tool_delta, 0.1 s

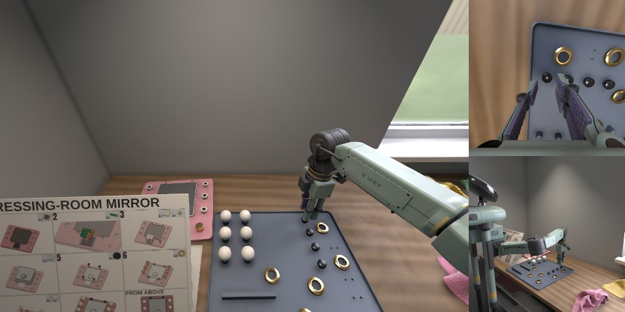R 234 484 401, 0 100 0, 13 0 -99, 33. Base. Camera 550, 0 56 83, 100 0 0

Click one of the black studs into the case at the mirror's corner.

R501500501500501500500 B500500500
